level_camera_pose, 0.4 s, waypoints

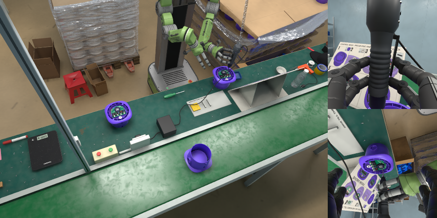R 353 1147 1154, 59 80 9, -15 0 99, 126, tips 18 -74 147, 18 74 147, -18 74 147, -18 -74 147. L 551 1174 1186, 69 -16 -70, -72 -5 -70, 36, tips 19 25 151, 18 -27 149, -18 -28 146, -18 16 146. Base. Camera 1400, 6 84 54, 100 -8 0
R588787538559580509485500599126t500500500i500500500m500500500r500500500 L638794547569484430428495430036t500500500i500500500m500500500r500500500 B500500500

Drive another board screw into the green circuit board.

L638794547570484430429494430021t500478494i500517496m500550472r500454467
